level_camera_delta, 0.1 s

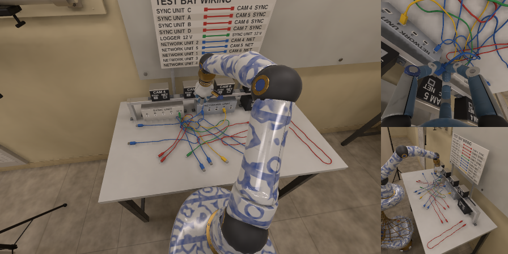R 60 545 633, -4 97 25, -94 5 -34, 8, tips 0 -17 146, 8 7 144, -5 8 144. Base. Head -8 50. Camera 1524, 0 77 64, 100 0 0

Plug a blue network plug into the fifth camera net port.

R499500502501500500492t500516492i488491492m511488491 B500500500
